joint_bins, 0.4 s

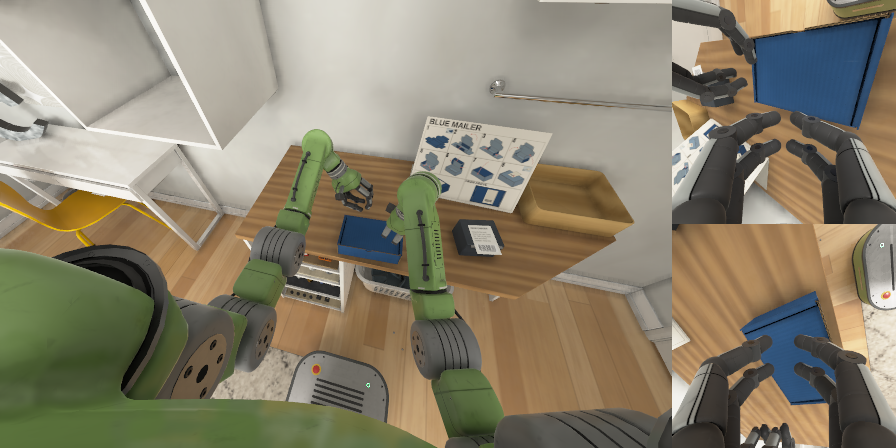R joints -17 -11 71 58 45 -131 -95, 545 -97 125, 25 6 -97, -90 38 -21, 23, tips 19 -20 146, 18 19 146, -18 19 146, -18 -20 146. L joints 0 19 52 38 84 -129 -31, 615 17 154, 2 -57 -82, -2 82 -57, 9, tips 19 14 145, 18 -12 145, -18 -11 145, -18 11 145. Torso joints 707. Base. Camera 105 -30 728, 57 17 -81, 24 -97 -3

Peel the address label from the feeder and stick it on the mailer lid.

160 131 129 131 119 162 172 53 128 128 128 128 128 128 128 128 128 128 128 128 128 124 132 130 130 126 131 27 128 135 131 128 117 133 128 116 133 128 140 133 128 128 128 128
